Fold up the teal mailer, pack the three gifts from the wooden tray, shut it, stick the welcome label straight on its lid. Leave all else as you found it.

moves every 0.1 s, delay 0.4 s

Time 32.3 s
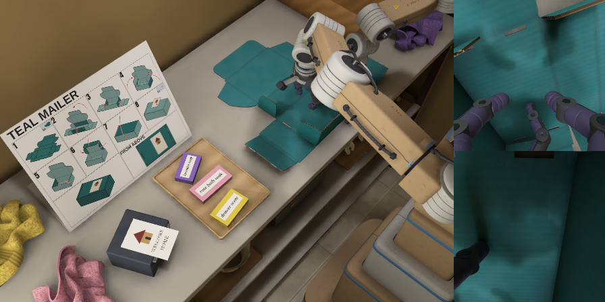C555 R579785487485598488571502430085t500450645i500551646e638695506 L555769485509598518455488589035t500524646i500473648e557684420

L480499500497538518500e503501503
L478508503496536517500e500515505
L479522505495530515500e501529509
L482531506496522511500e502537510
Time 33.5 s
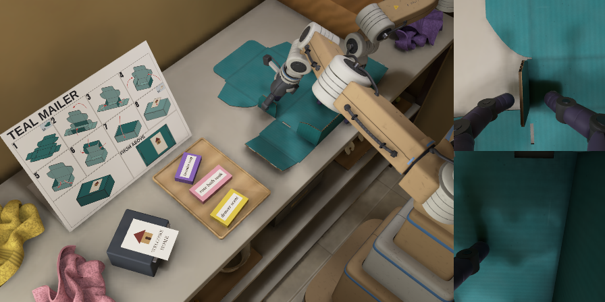C555 R579785487485598488571502430083t500450645i500549646e638694506 L534776486478595521568500573031t500524646i500476647e559688421

L501499500
L501500500
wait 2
Lt500498500i500502500
Lt500494500i500505500
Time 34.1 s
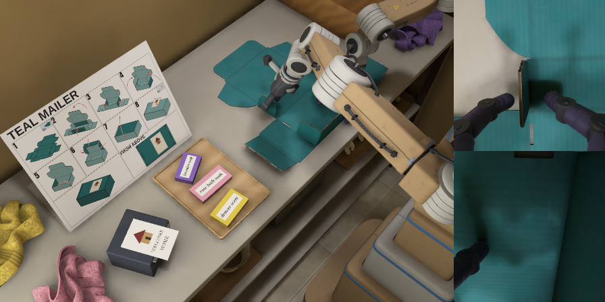C555 R579785487485598488571502430083t500450645i500549646e638694506 L534776486478595521568500573031t500524646i500476647e559688421

Li500505500
Lt500494500i500506500
Lt500494500i500506500
Lt500494500i500506500
Lt500494500i500506500
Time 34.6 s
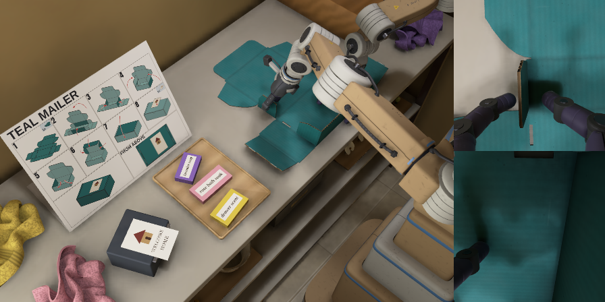C555 R579785487485598488571502430083t500450645i500549646e638694506 L534776486478595521568500573024t500520646i500479647e559689421

Lt500494500i500506500
Lt500494500i500506500
Lt500495500i500506500
Lt500499499i500502499
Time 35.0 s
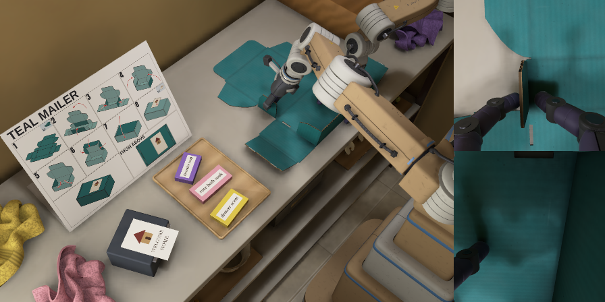C555 R579785487485598488571502430083t500450645i500549646e638694506 L534776486478595521568500573010t500513646i500486647e559689421

L501498497t500490495i500515493
L503498495t500482489i500527484
L505498493500500501500t500477486i500533478
L508498491501500501500i500532479
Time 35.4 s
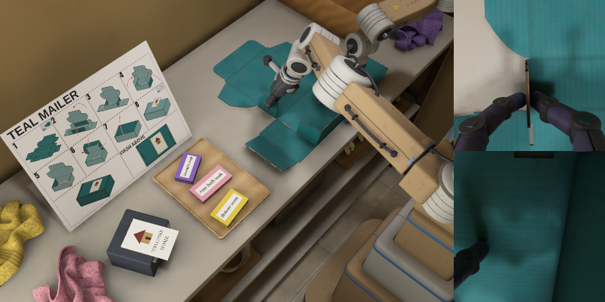C555 R579785487485598488571502430083t500450645i500549646e638694506 L534776486478595521568500573000t500507647i500490648e559689421

L510499490502500502500i500532479
L511502489503500504500t500479488
L512504489505500505500
L513507489506500506500
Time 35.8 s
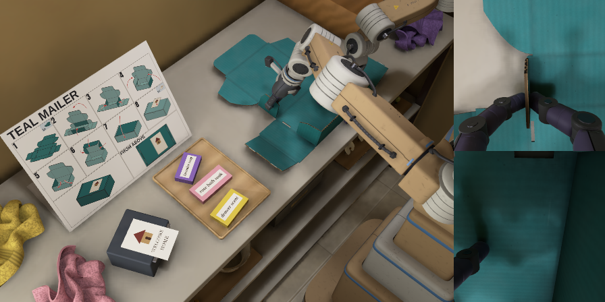C555 R579785487485598488571502430083t500450645i500549646e638694506 L535776484477595521568500574000t500505645i500492646e557687420

L512513490506501507500
L511519491505501506500
L510522493505501505500
Rt500506500i500491500 L508521493505501505500
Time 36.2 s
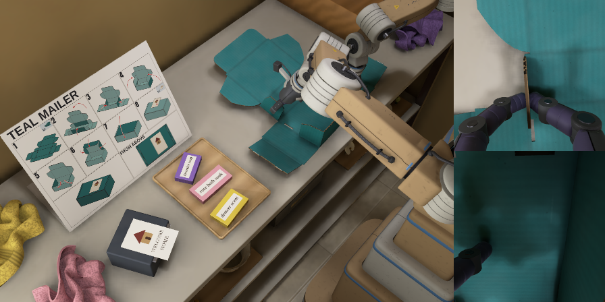C555 R579785487485598487571502430079t500453645i500549646e639694507 L538775481469591528567500574000t500505645i500492646e552685415

L508518491506501506500
L511514489508501507500
L513514487509502508500
L513514488509502508500
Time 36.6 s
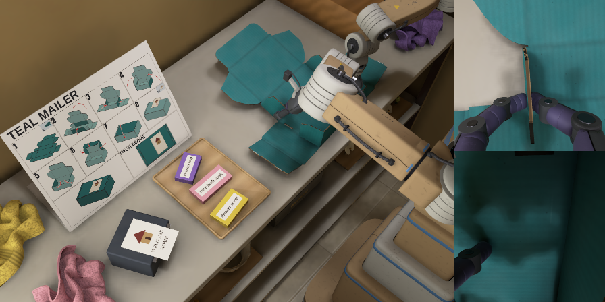C555 R579785487485598487571502430079t500453645i500548646e638694507 L540779480460584538568500573000t500506645i500493645e550687414

L512515489507501507500e501526500
L511515491506500506500e502528500
L508512494504500504500e502521500
L505508496
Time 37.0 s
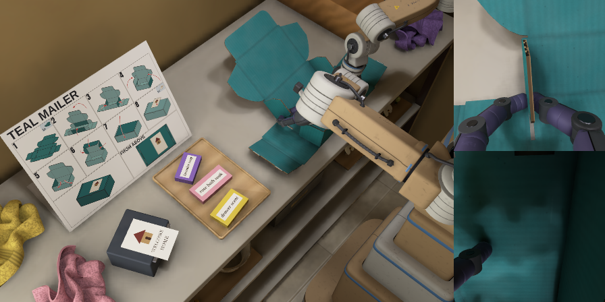C555 R579786487485598487571502430079t500453645i500548646e638694506 L542782477451572549569498572000t500506646i500493645e550691414

hold
hold
hold
L502501499496497498500
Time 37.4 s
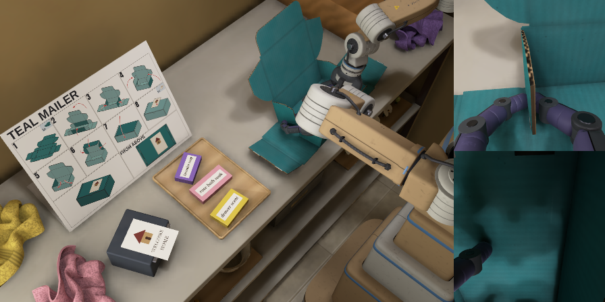C555 R579786487485598487571502430079t500453645i500548646e638694506 L545784475445563555569498572000t500506646i500493645e550700414

L500497500492494495500
L498494502491495493500
L497495502491498491500
L496495502491499489500
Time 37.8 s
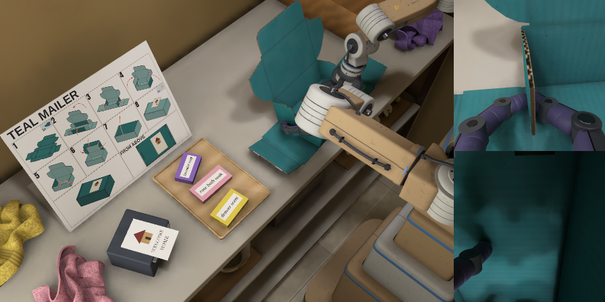C555 R579786487485598487571502430078t500453645i500548646e638694506 L545784475446564554569498572000t500506646i500493645e550700413

L495495502491500489500
L496495503493500491500
L498497502495500494500
L499498501
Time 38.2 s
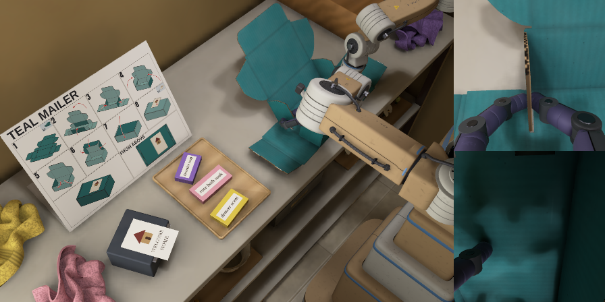C555 R579786487485598487571502430078t500453645i500548646e638694506 L543782476451577542565500576000t500506646i500493645e550696414

hold
L500499499500500500500
hold
hold
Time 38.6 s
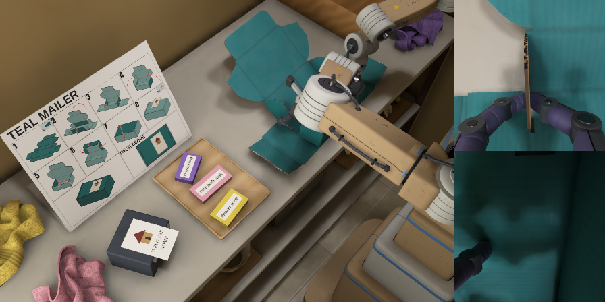C555 R579786487485598487572502430078t500453645i500548646e638694506 L542782477461586533565500576000t500506646i500493645e549693413

Lt500483491i500524487
Lt500494497i500509496
L501498500t500501500i500499500
Lt500503500i500497500
L501499500t500505500i500496500
Lt500511500i500490500
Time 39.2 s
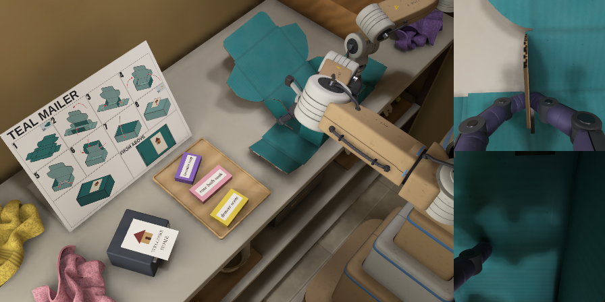C555 R579786487485598487572502430078t500453645i500548646e638694506 L542781477461586533565500576000t500506646i500493645e549693413

Lt500509500
Li500495501
Lt500501500
L500497500
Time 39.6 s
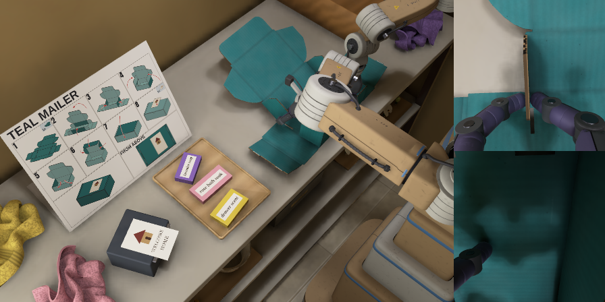C555 R579786487485598487572502430078t500453645i500548646e638694506 L542781477461586533565500576004t500510646i500490646e549693413

L499495501500500499500
L498493501499500499500
L497492502498500499500
L498492502499500498500
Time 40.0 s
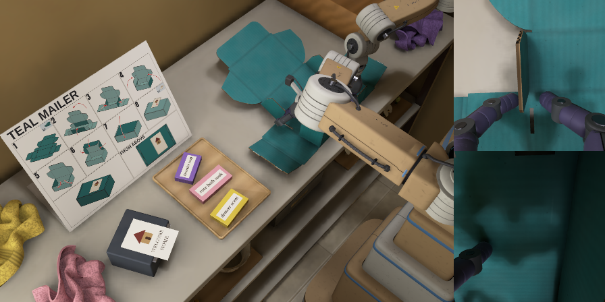C555 R579786487485598487572502430078t500453645i500548646e638694506 L542781477461586533565500576020t500519646i500482646e549693413

L498494501
hold
L500498500
hold
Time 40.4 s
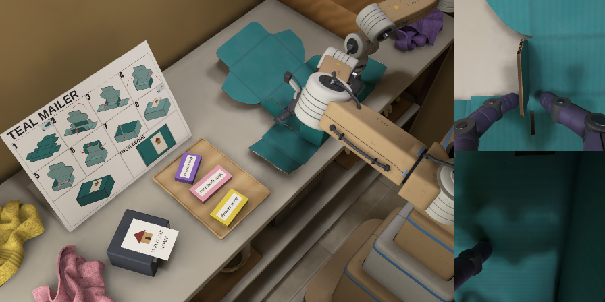C555 R579786487485598487572502430078t500453645i500548646e638694506 L541779478462587532565500576020t500518646i500482647e549691413

hold
L499499501499500500500t500495500i500505500
L498499502499500499500
L498499502499500499500t500495500i500505500
Lt500495500i500505500
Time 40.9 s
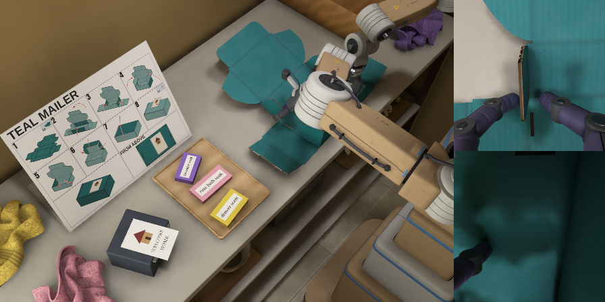C555 R579786487485598487572502430078t500453645i500548646e638694506 L540778479463587532565499576020t500518646i500482647e549690413

Lt500495500i500505500
L501499499t500495500i500506500
L504500496502500502500t500495500i500506500
L507501493504500504500t500499499i500502499
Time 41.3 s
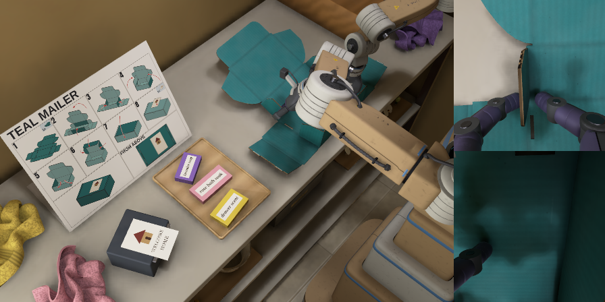C555 R579786487485598487572502430078t500453645i500548646e638694506 L539778479464588531565500576010t500513646i500487647e549690413

L509503492505500506500t500491496i500514493
L510505491506501507500t500483491i500526485
L511507491508501508500t500478487i500532479
L511510490509501509500
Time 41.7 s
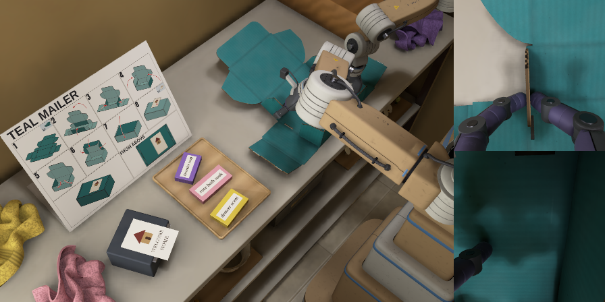C555 R579786487485598487572502430078t500453645i500548646e638694506 L540778479463587532565500576000t500508647i500491648e549691413

L510512491509501509500t500479487i500532479
L510514492509501509500t500479488
L508513493507500507500i500532480
L507512495505500505500
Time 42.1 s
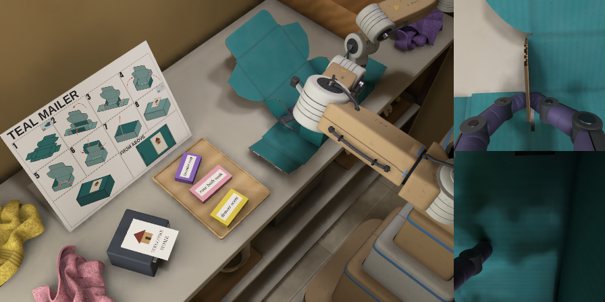C555 R579786487485598487571502430078t500453645i500548646e638694507 L543780476455580540565499576000t500506645i500493646e548693412

L505510496503500504500
L504508497
hold
hold
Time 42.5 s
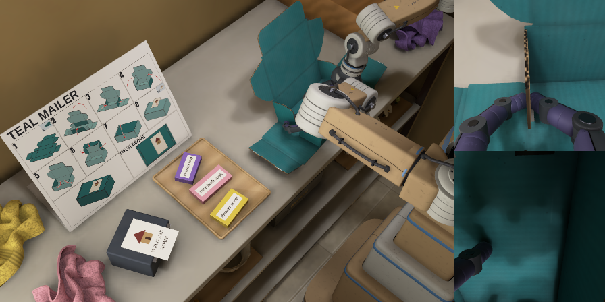C555 R579786487485598487571502430078t500453645i500548646e638694506 L546783473445567551566497575000t500506645i500493646e550700414

hold
Lt500478487i500533478
L503507498500500501500t500477486i500534477
L503508497500500500500
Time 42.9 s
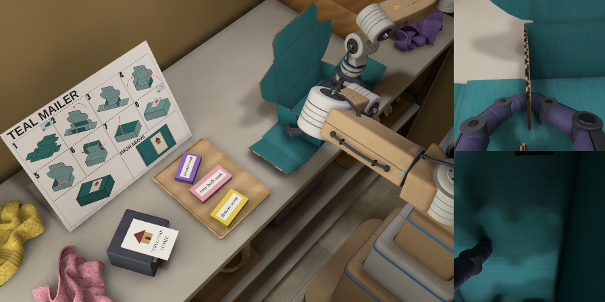C555 R579786487485598487571502430078t500453645i500548646e638694506 L547784473444564552566498575000t500506645i500493646e551702414

L503508497500500500500
L503509498500501500500
L503509498500500500500
Rt500509501i500488501
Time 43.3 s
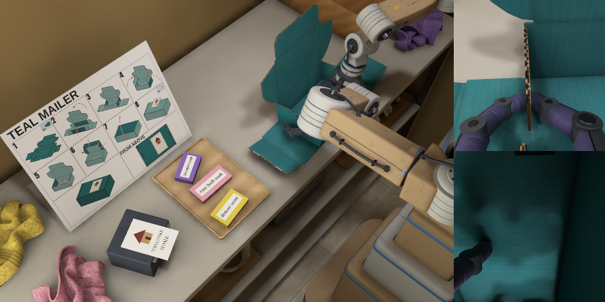C555 R579786487485598487571502430078t500453645i500548646e638694506 L547785473444565552566498575000t500506645i500493646e551702414

Rt500510500i500486500
hold
Rt500512500i500483500
hold
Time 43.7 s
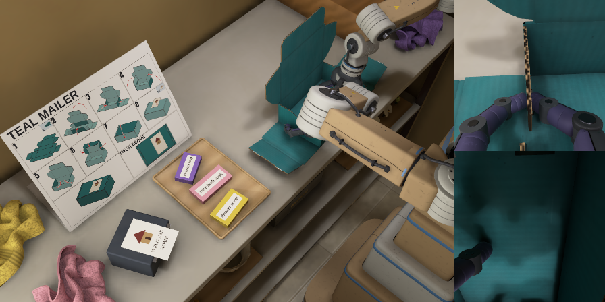C555 R579786487485598487571502430078t500453645i500548646e638694506 L547786473446568550566497575000t500506645i500493646e551701414

R503508498t500507501i500489501 L502508498501501501500
R505508497499499498500t500497501i500500501 L501508499
R508508497499496498500t500491501i500508501
R511506497499493498500t500491500i500511500
R511501497500494499500t500491500i500513500
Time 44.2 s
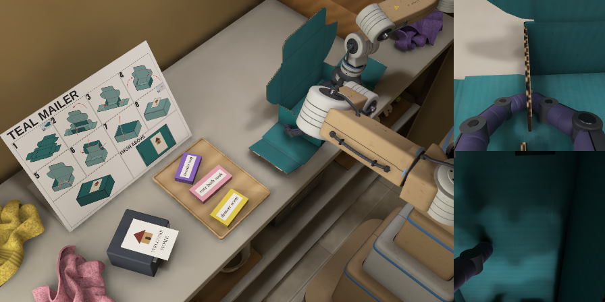C555 R579786487485598487571502430077t500454645i500548646e638694506 L547786473446568550566497575000t500506645i500493646e551701414

R508493498501497500500t500494500i500513500
R505477498501499502500t500498500i500509499
R505463499502500503500t500501500i500501500 L501508498
R508455505504500503500t500502500i500497500
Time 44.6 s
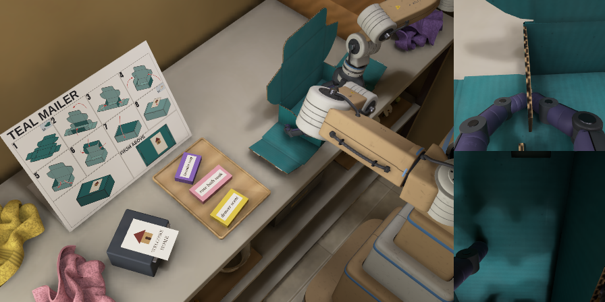C555 R581785486486598487575501434085t500446646i500548647e639694507 L547786473447568550567497574000t500506645i500493646e550701413

R510457510505500503500i500496500
R507473508i500497500
R503490503501500500500
hold
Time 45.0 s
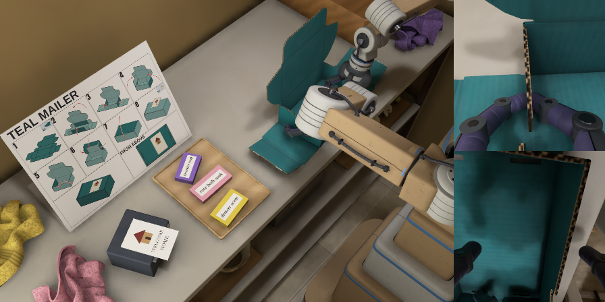C555 R584777486484598489576505436102t500442646i500560646e642687511 L547786473447568550567497574000t500506645i500493646e550701413

hold
hold
hold
R500500499
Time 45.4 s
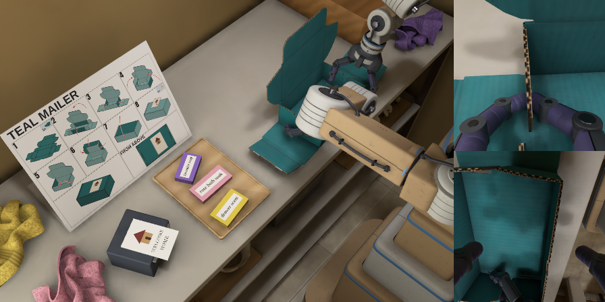C555 R586765489481598493576511436097t500443646i500557646e647679514 L547786473447568550567497574000t500506645i500493646e550701413

hold
R500500499
hold
hold
hold
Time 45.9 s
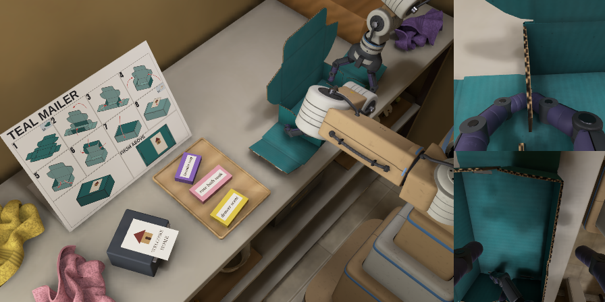C555 R586765489481598494576511436097t500443646i500556646e646679514 L547786473447568550567497574000t500506645i500493646e550701413

R508497512t500511500i500487500
R516495527501500499500 L501508498501500502500
R522494540502500499500t500509500i500488500
R526493548502500498500t500505500i500488500
R527495551501500497500t500504500i500488500e528493518
R527498552501500497500t500505500i500489500e526495515
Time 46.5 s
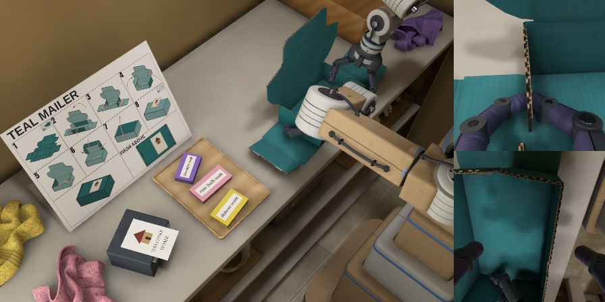C555 R587765491481598494576511436091t500446646i500553646e648679515 L547786473447568550567497574000t500506645i500493646e550701413

R527501552502500497500t500507500i500495500e523497512
R528503552502500497500t500512500i500496500
R527509550501501497500t500503500i500494499
R524516544500502497500t500510498i500480495
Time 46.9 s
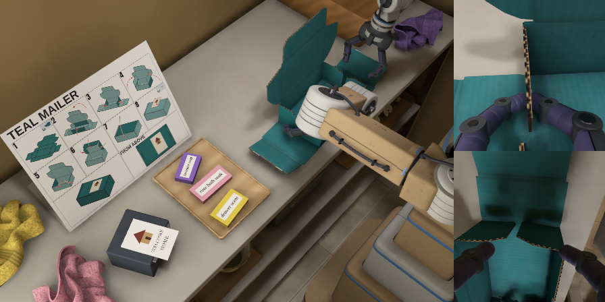C555 R598763511484599496576510436065t500456646i500537646e660677524 L547786473447568550567497574000t500506645i500493646e550701413

R517520529500503497500t500503500i500496500
R511519514t500513498i500488497
R504510504t500499501i500510502
R501502500500501500500
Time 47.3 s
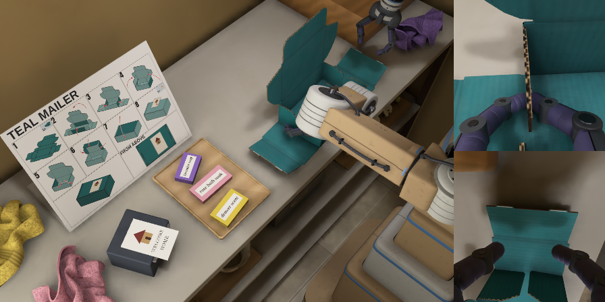C555 R610765534488599497576508436048t500466646i500530646e669677529 L547786473447568550567497574000t500506645i500493646e550701413

Rt500495501
hold
hold
hold
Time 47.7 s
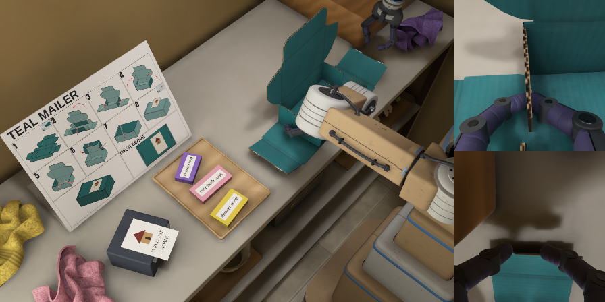C555 R616773543490599497575505434028t500475645i500519644e671682530 L547786473447568550567497574000t500506645i500493646e550701413

R499498498
hold
hold
hold
R502511498t500497500i500503500 L501509498
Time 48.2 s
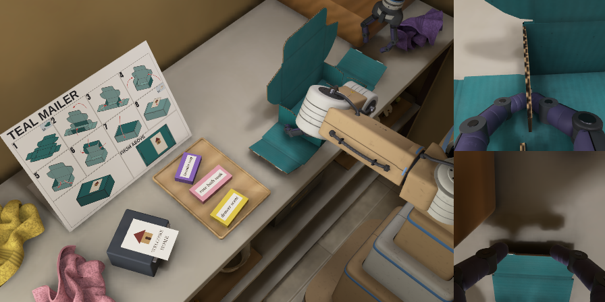C555 R616773543490599496574505433043t500470646i500530646e671682530 L547786473447568550567497574000t500506645i500493646e550701413

R504524497500501499500
R502527496
R497523494499500501500
R491514489493499505500
R485506484487499510500
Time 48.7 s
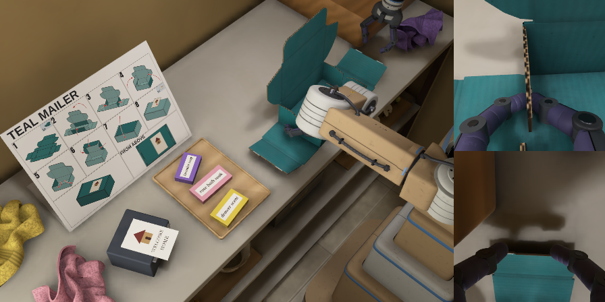C555 R616774543490599496574505433045t500469646i500530646e670683530 L547786473447568550567497574000t500506645i500493646e550701413

R482500480487500512500
R481498478489500511500
R483498479492500508500i500501501
R486498483495500505500
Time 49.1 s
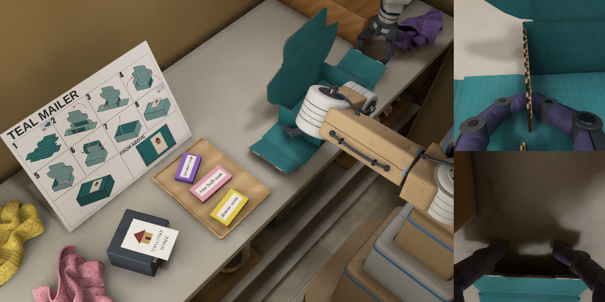C555 R614785540488599492574503433049t500467646i500532646e669690530 L547786473447568550567497574000t500506645i500493646e550701413

R491498488498499502500
R495495493501499501500
R497490495503500502500
R498486496505500503500
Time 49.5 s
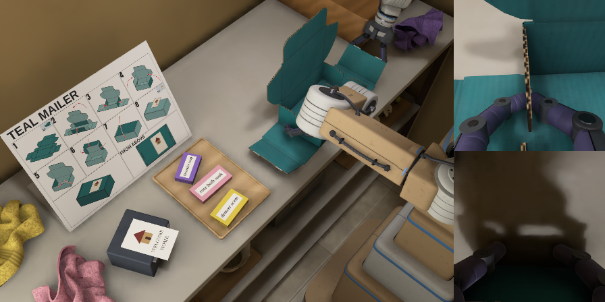C555 R606785532474593475574503433050t500467646i500533646e672694532 L547786473447568550567498574000t500505645i500493646e550701413

R498485497507501505500t500499500
R496484496510502508500
R494484494513502511500
R492484491516501514500e519495505
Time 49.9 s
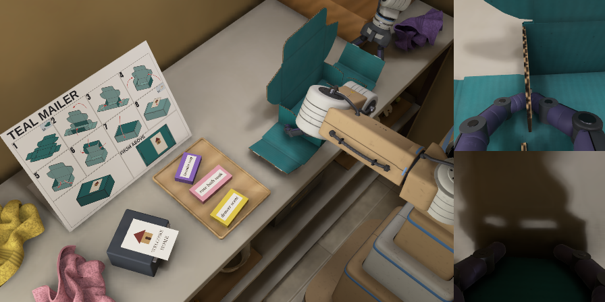C555 R603783528471593475575505434050t500467646i500534647e672694532 L547786473447568550567497574000t500505645i500493646e550701413

R490485487523496515500e510495502
R488485482530489516500
R485487479529485510500
R483490479524484502500
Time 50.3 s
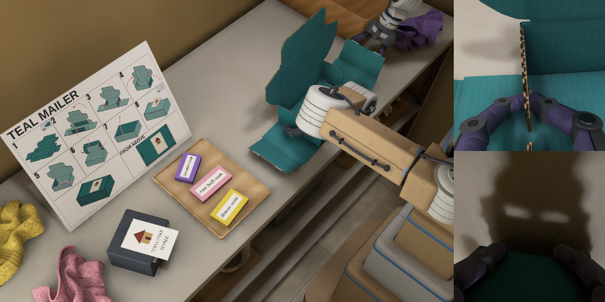C555 R602777527460591490571524434051t500466646i500533647e680691534 L547786473447568550567497574000t500505645i500493646e550701413

R481494479522481492500
R480497478521479484500t500500501
R479501479522479479500
R480504483524479478500
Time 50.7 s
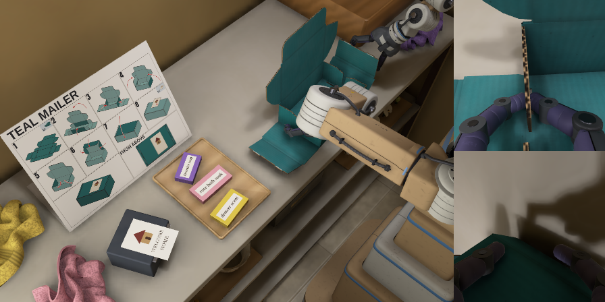C555 R596770522442580516570559460051t500466646i500533647e680690534 L547786473447568550567497574000t500505645i500493646e550701413

R483508485527477482500e448492456
R487511491530475488500t500501500
R491513498530473492500
R494515503526474493500
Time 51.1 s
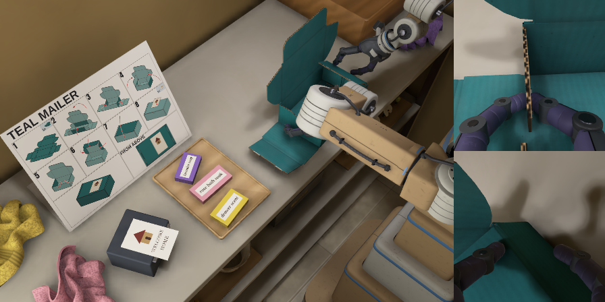C555 R588769514451583526586550501051t500466646i500533647e659683525 L547786473447568550567498574000t500505645i500493646e550701413

R497515506521476494500t500501499e495514496
R500513507514481495500e506516509
R503511507509487496500e508515513
R504510505505492497500e508512510
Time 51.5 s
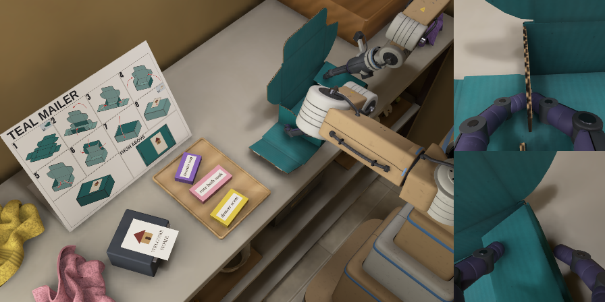C555 R581773510454577543584523549051t500466647i500533647e642683509 L547786473447568550567497574000t500506645i500493646e550701414

R504510503503496500500e506512506
R503509502503499502500e503514504 Le505506503
R502506501e505514504
R501503501e504508503
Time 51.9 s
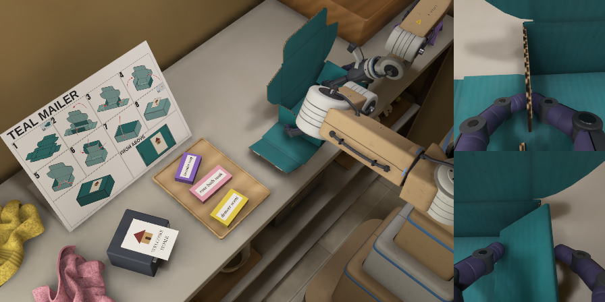C555 R580779513446571546567503574051t500466646i500533647e642689511 L547786473447568550567497574000t500506645i500493646e550701413

Re502504502
Rt500501501
hold
hold
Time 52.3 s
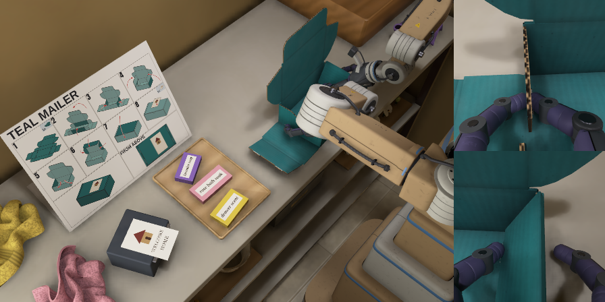C555 R581782514444568547565500576051t500466646i500533647e644694513 L547786473447568550567497574000t500506645i500493646e551700414

R500500500t500501500i500494500
R499500499
Ri500494499
R499499499i500494499
R499499499i500494500
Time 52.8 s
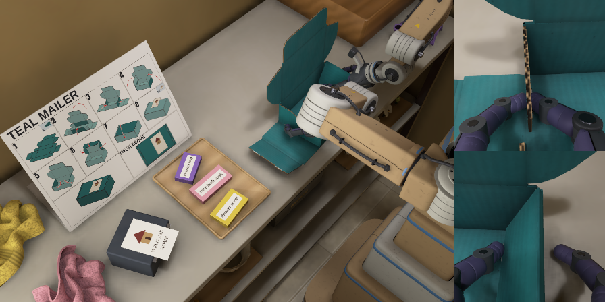C555 R582783514444569547565500576051t500466647i500533647e644695514 L547786473447568550567497574000t500506645i500493646e550700414

R499500498
Ri500495500
R500499499i500495500
Ri500495500
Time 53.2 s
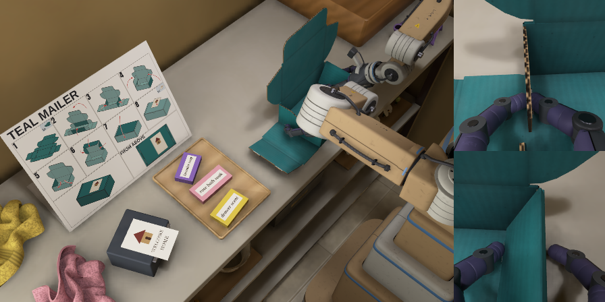C555 R581783514444569547565500576044t500466647i500527646e644695513 L547786473447568550567497574000t500506645i500493646e550700414

Ri500495500
Ri500495500
R501499500t500505499i500494498
Rt500515496i500482492
